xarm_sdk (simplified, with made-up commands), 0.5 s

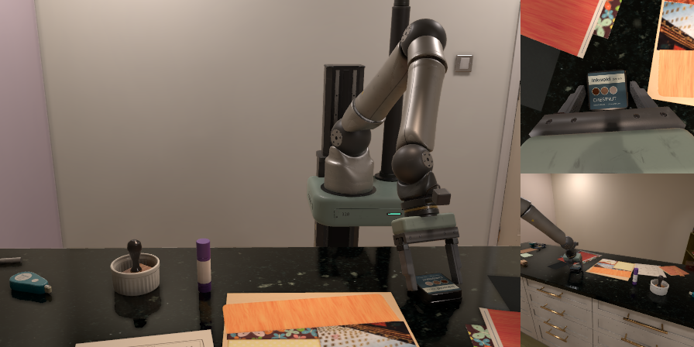R 653 49 24, 46 12 -88, 24 -97 0, 83. Camera 1498 -285 476, -96 1 -28, 1 100 0
arm.set_servo_cartesian([652.9, 49.0, 23.6, -179.7, -28.6, 13.8])
arm.set_gripper_position(641)

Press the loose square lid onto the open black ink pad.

arm.set_servo_cartesian([651.4, 48.5, 36.6, -179.7, -28.6, 13.8])
arm.set_gripper_position(652)
